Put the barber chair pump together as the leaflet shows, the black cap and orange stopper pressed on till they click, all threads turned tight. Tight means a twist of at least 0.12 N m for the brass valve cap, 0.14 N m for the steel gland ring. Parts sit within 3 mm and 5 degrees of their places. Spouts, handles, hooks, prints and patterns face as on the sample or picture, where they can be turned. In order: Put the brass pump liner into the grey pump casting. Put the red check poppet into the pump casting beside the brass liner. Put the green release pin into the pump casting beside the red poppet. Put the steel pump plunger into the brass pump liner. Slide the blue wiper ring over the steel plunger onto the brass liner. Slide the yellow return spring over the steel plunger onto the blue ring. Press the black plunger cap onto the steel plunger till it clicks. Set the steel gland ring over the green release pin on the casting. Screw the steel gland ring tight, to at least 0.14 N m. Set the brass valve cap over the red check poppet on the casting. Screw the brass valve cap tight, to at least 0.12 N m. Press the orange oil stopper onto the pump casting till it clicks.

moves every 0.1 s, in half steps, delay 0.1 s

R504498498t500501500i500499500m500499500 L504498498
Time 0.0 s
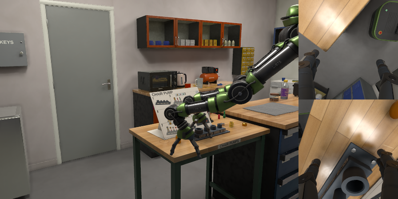C511 R580626588500600500408500540126t500425646i512574647m488574647e645541579 L546626517500600500592500461126t500575645i512426647m488426647e604540492

R499496497500498504500t500509500i500491500m500491500 L495492497502498504500
R490492497500494512500t500512500i500488500m500488500 L481486496504498512500
R480482495498486522500t500511500i500489500m500489500 L462474494510496522500
R470472492498480531500t500510499i500490499m500490499 L442464488513494533500
R468460488498474538500t500511500i500489500m500489500 L430448477516490540500
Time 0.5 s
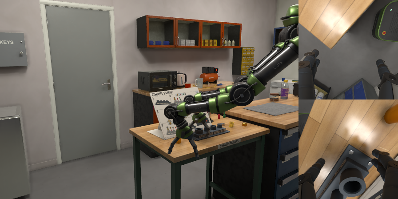C511 R578625587494600500407494536107t500437646i512561647m488561647e647543579 L542625517494600503592507462126t500575645i512426647m488426647e606542491

R470452484498470543500t500511500i500489500m500489500 L425434465516488544500
R474448482498466543500t500512500i500488500m500488500 L431420452517486545500
R479448481499464541500t500511500i500489500m500489500 L439412443515484546500
R487448478500462539500t500511500i500489500m500489500 L449406433515484546500
R495448476499460537500t500511500i500488500m500488500 L461400425513482545500
